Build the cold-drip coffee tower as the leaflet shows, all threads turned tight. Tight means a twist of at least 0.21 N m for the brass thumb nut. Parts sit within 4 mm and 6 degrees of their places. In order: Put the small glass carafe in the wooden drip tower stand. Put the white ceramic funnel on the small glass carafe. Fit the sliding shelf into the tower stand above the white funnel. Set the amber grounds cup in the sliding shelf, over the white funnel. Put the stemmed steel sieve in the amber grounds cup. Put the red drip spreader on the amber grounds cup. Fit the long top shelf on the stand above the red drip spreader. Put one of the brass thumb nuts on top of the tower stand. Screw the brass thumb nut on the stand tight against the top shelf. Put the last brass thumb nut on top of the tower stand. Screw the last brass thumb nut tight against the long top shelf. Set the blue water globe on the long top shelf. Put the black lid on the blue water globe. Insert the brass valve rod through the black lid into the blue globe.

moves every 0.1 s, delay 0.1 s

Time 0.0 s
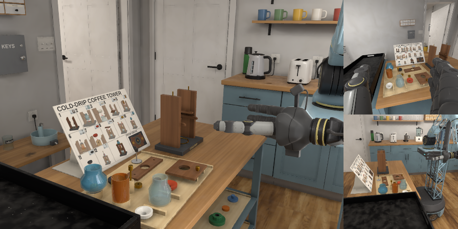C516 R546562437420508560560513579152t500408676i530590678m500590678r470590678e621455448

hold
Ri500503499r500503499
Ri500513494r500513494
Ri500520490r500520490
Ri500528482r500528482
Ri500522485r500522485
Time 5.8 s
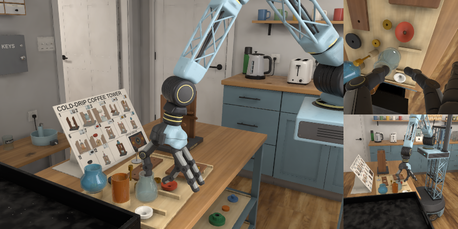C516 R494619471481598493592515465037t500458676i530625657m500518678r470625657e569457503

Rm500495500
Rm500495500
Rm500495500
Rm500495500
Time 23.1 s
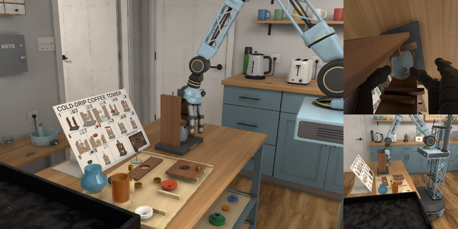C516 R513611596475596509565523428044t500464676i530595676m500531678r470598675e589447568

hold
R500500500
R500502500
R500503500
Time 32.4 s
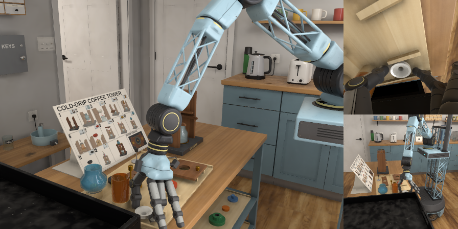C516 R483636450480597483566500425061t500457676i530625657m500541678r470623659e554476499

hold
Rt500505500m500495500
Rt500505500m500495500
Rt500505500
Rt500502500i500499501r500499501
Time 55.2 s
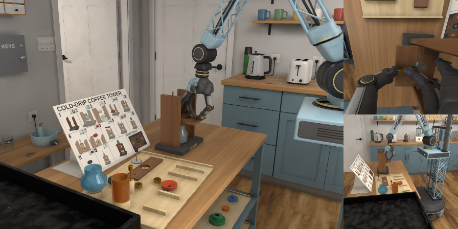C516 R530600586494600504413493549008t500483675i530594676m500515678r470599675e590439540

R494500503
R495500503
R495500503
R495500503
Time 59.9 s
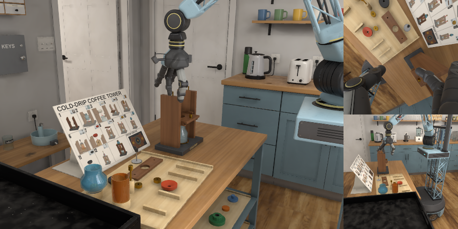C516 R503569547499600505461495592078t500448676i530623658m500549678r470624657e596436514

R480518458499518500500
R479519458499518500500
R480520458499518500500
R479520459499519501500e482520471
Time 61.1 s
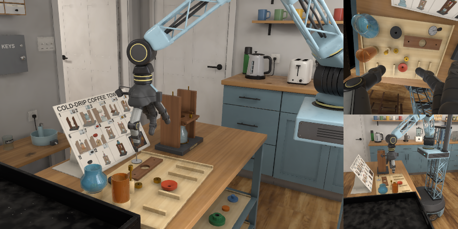C516 R478594493502600502541498591078t500448676i530623658m500549678r470624657e574462480

R479520458499518501500
R479520459499518501500
R481518461499517501500
R483517465499516502500
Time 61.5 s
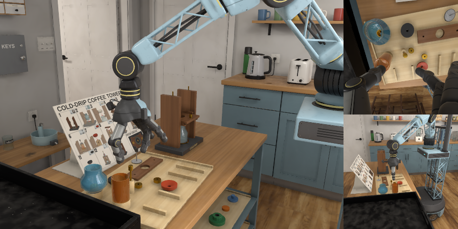C516 R470602475501600501564498577078t500448676i530623658m500549678r470624657e569475469

R487513473499512501500
R491509481499508501500e496516488
R495504492499504501500
R499501497
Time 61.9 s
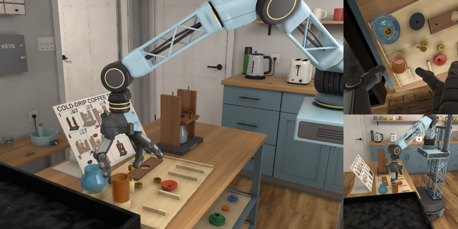C516 R464608462501600500577499564078t500448676i530623658m500549678r470624657e566485463

hold
R500500501500500500500
hold
hold
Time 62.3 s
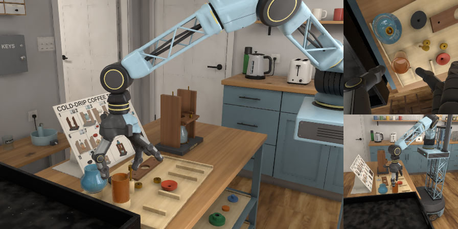C516 R464608462500600499578500563078t500448676i530623658m500549678r470624657e567485462

hold
hold
R499505501t500503500m500496500
R498511502t500505500m500495500
R498515502m500495500
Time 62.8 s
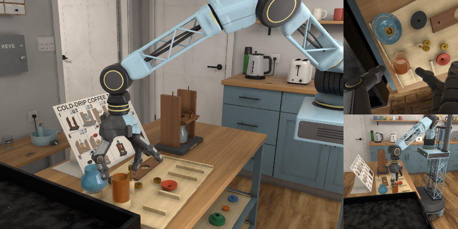C516 R464610462500600500578500563076t500449676i530623658m500548678r470624657e566486462

R499514501t500505500m500495500
R501512500t500505500m500495500
R501511500t500505500m500495500
R500507500t500505500m500495500
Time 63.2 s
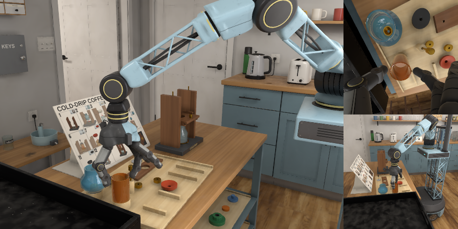C516 R463615462500600500578500563065t500454676i530623658m500542678r470624657e564489462

Rt500505500m500495500
Rt500505500m500495500
Rt500505500m500495500
Rt500505500m500495500
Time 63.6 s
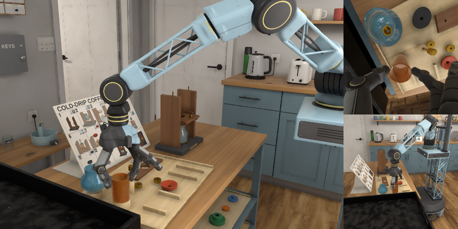C516 R463617462500600500578500563056t500459676i530623658m500538678r470624657e564490462

Rt500503499m500496499
Rt500508498i500498501m500487497r500496504
Rt500514497i500494505m500478494r500493506
Rt500516496i500491507m500476493r500493506
Rt500517496i500493506m500475493r500492506
Ri500495504r500492506
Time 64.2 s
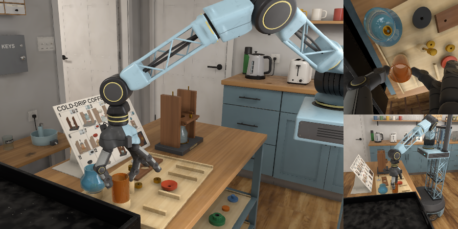C516 R463617462500600500578500563050t500462676i530615665m500535678r470619662e564490462

Ri500497502r500492506
R500498501r500492505
R500489501i500498501r500492505
R499479502i500498501r500492505
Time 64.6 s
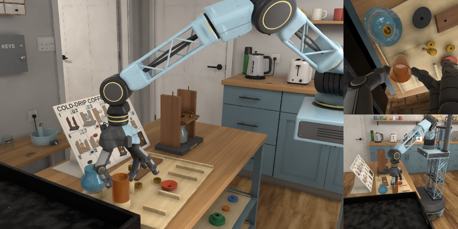C516 R463617462500600500578500563050t500462676i530609669m500535678r470610668e564490462

R496474506i500497502r500492505
R494473511i500495503r500492504
R495470510
R500466508500498500500i500498501
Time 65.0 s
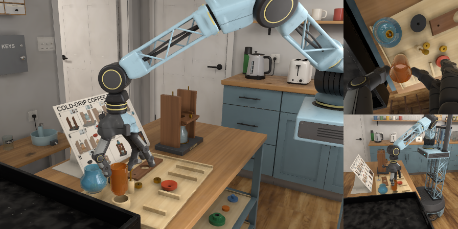C516 R462607464500600500578500563050t500462676i530606671m500535678r470600674e565485464

R507464515500493500500i500498501r500497501
R512464527500488500500
R516467538500484500500
R518471542500482500500i500498501e514469522
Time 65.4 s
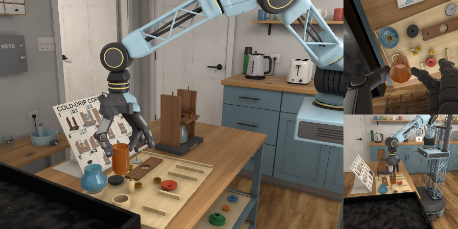C516 R463594470500600500574500568050t500462676i530603673m500535678r470596676e569475469

R518476544500482499500
R518478545500481499500
R518479545500481500500
R519479545501481500500i500498501
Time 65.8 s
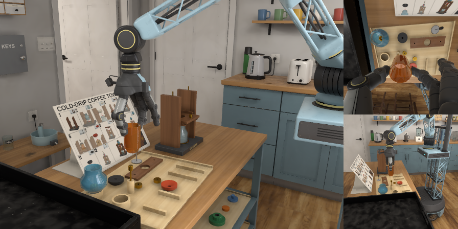C516 R470582490500600499550501586050t500462676i530601674m500535678r470595676e574462480

R519479544501481499500
R518480544500481499500
R518480545500481500500
R519479545500481500500
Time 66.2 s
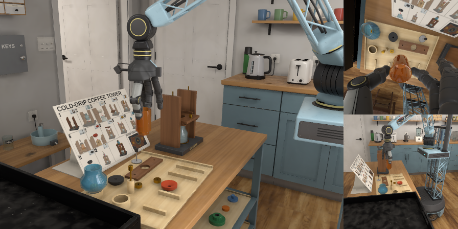C516 R477573509500600499524501597050t500462676i530600675m500535678r470595676e580452492

R518479544500482500500
R518479545500482499500
R518479545501481499500
R519480544501481500500e515487521
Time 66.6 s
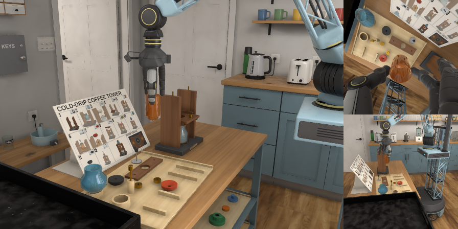C516 R484566526500600499500501600050t500462676i530600675m500535678r470595676e586444505

R519480544500481500500e514488520
R519480544500481500500
R518479545500481500500
R518479544500481499500
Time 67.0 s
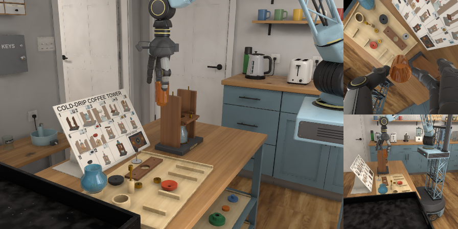C516 R491557545500600499472501596050t500462676i530600675m500535678r470595676e592438514

R518479545501481499500
R518480545501482500500
R518480544500482500500
R519484544500481500500
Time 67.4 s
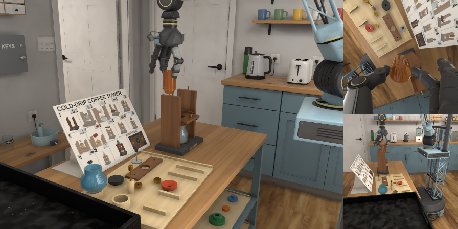C516 R499548566500600500443500582050t500462676i530600675m500535678r470595676e598434524

R518496544500481500500
R518510543501482500500
R515526538501484499500
R513538533500486499500
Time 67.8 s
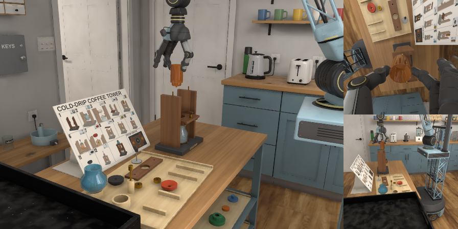C516 R506545583500600499425500566050t500462676i530600675m500535678r470595676e600433532

R510545525500489500500
R508546518501493501500e482511510
R505542509501496500500e482511505
R502537503e483511505
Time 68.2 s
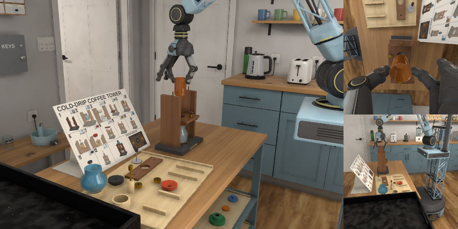C516 R510563596501600500413501550050t500462676i530600675m500535678r470595676e593438538

R501531501e486509504
R500523501e490507503
R500512499e495503501
Re499500500
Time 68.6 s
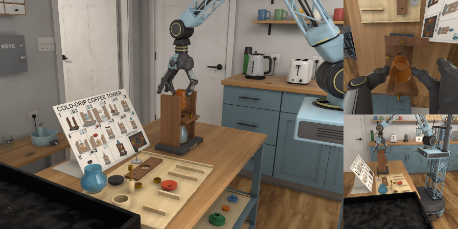C516 R511577598501600500413501549050t500462676i530600675m500535678r470595676e586442540

hold
hold
R500501500
R500502501
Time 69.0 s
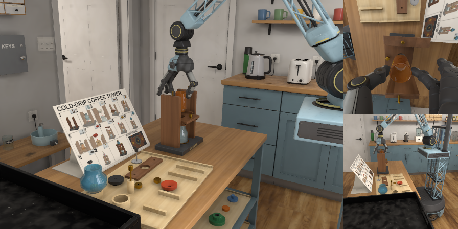C516 R511578597501600500413501549050t500462676i530600675m500535678r470595676e586442540

R501504501
R501505501
R501506501
R500505501
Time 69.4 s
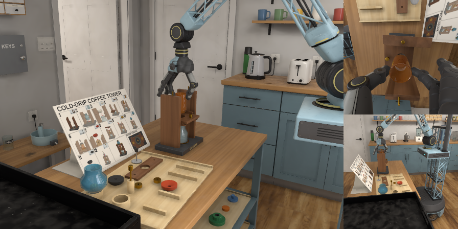C516 R511580598501600500413501549050t500462676i530600675m500535678r470595676e585442540

R500505500
R500505500
R500506500
R500506501
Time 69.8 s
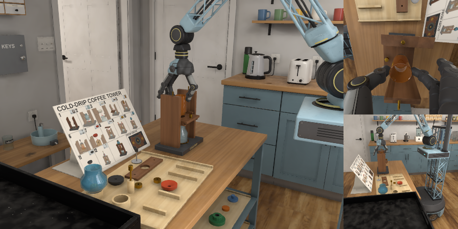C516 R511582598501600500413501549050t500462676i530600675m500535678r470595676e584443541

R500505500
R500505500500500501500
R500505500
R501505500
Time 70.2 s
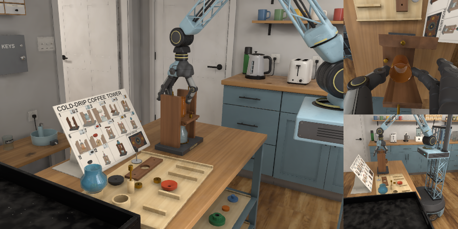C516 R511585598501600500413500549050t500462676i530600675m500535678r470595676e583444541

R501505500
R500506500
R500506500
R500506500
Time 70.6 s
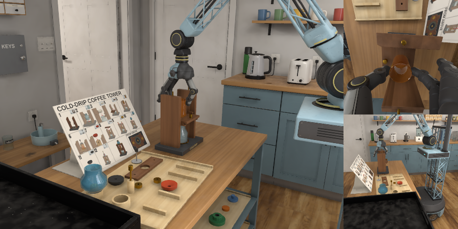C516 R511587598500600500413500549050t500462676i530600675m500535678r470595676e582445542

R500505500
R500499500
hold
hold
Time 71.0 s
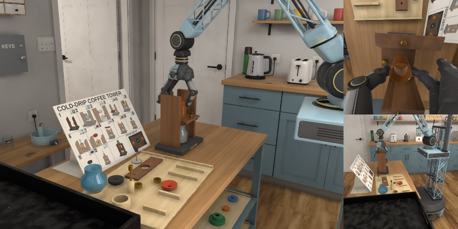C516 R511588598500600500413500549050t500462676i530600675m500535678r470595676e581445542

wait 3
Rt500509498m500486497
R500499500t500501500m500499500
R501498500t500499500m500501500
R501497500
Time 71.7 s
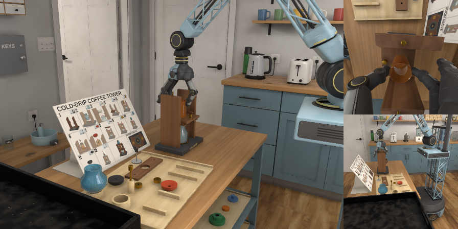C516 R511588598500600500413500549051t500462676i530600675m500536678r470595676e581445542

R500490500t500499500
R500483500t500499500m500500499
R500480500t500495500m500504500
R500482500t500492500i500512493m500507500r500514493
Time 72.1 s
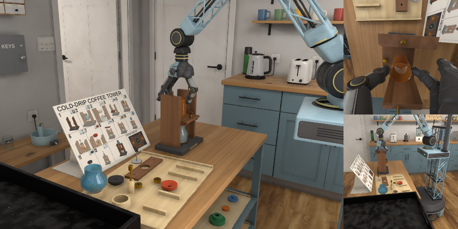C516 R511584598500600500413500549055t500460676i530599675m500538678r470595676e583444542

R500489501t500494500i500518488m500506500r500520489
Rt500497500i500519487m500503500r500522486
Rr500515489
Ri500509493r500511491
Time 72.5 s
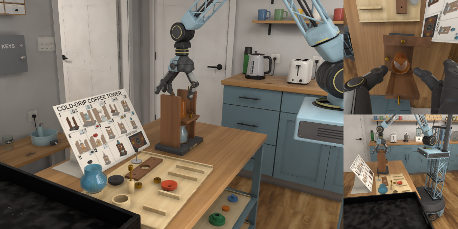C516 R511579598500600500413500549066t500454676i530615665m500544678r470613667e586442541

R499499499t500502500i500506494m500498500r500508494
R495493494500497500500t500505500m500495500
R490485489500493500500t500509500m500491500
R483477482500489500500t500511500m500489500
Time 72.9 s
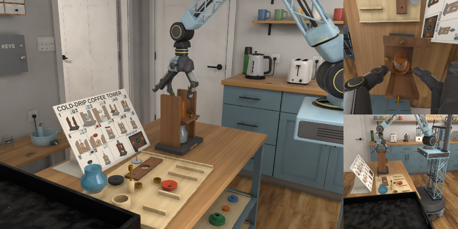C516 R510578597500600500412500548064t500455676i530621660m500542678r470624657e586442541

R478473476500486500500t500502500m500498500
R474474472500483500500t500507499i500503497m500490498r500497503
R473479471500482500500t500502500i500505495m500498500r500499500
R473487471500482500500t500505500m500496500
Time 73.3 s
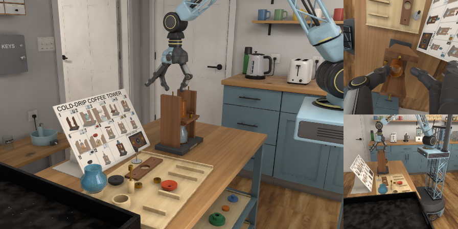C516 R502568587500600500404500529048t500463676i530619662m500534678r470625657e589440537

R472497470500483500500t500504499i500506495m500496499
R473512470500483500500t500510498i500502498m500486497r500499500
R474525472500483500500t500502500i500505495m500500501r500505495
R476535475499484500500t500504499i500502498m500495499r500505496e474518496
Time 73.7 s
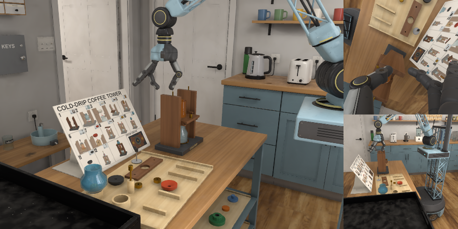C516 R492565576500600501400500507039t500467675i530620661m500529677r470619662e585442535

R478540476499485500500t500497501i500504497m500507502r500505495
R478542476500486501500r500505496
R478542477500486501500r500505496
R479542477500486501500
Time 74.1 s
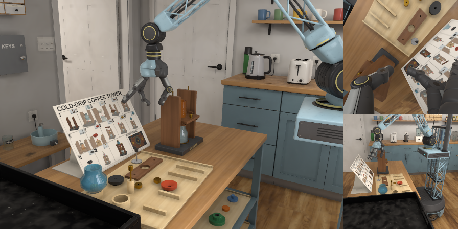C516 R482580565501600500401501483033t500470675i530625657m500526677r470620661e573450533

R478542477500486501500i500501499
R478541476500486501500
R479541476500486501500
R480538478500487501500
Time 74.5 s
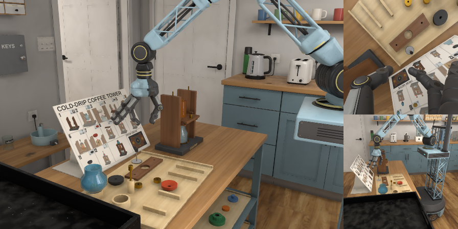C516 R472600553501600501408501461038t500468676i530623658m500530678r470625657e562461532

R482534481500488501500
R486526485500491501500
R491519490500494501500
R496509495
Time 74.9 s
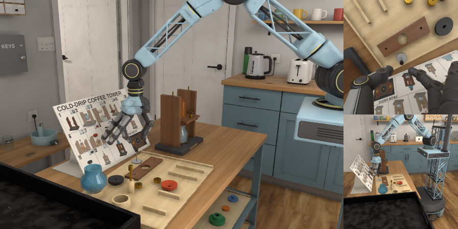C516 R465615545500600501416501446038t500468676i530623658m500530678r470625657e553472531

R499503498499499500500
hold
hold
R503507502t500501500m500498500
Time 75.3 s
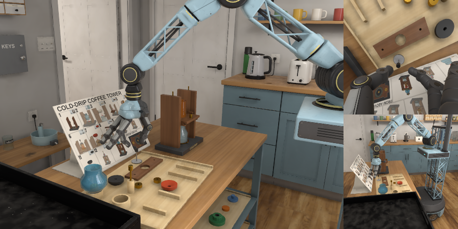C516 R464617543501600500418501443038t500468676i530623658m500530678r470625657e552474531

R505515504t500504500m500495500
R504519504
R502517502t500504500m500495500
R501510500t500504500m500495500
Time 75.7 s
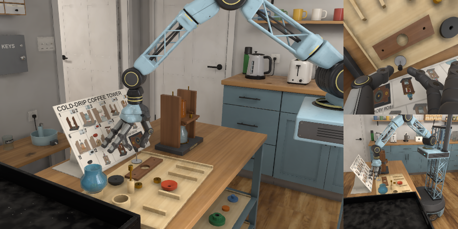C516 R465622545500600500418500443032t500471676i530623658m500526678r470625657e550476532

Rt500504500m500495500
Rt500504500m500495500
Rt500504500m500495500
Rt500504500m500495500
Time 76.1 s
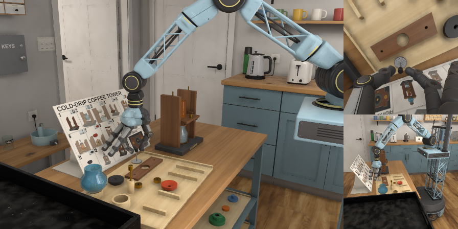C516 R465625544500600500418500443023t500475675i530623658m500521678r470625657e549477532

Rt500504500m500495500
Rt500504501m500495500
Rt500504501m500495500
Rt500504500m500495500
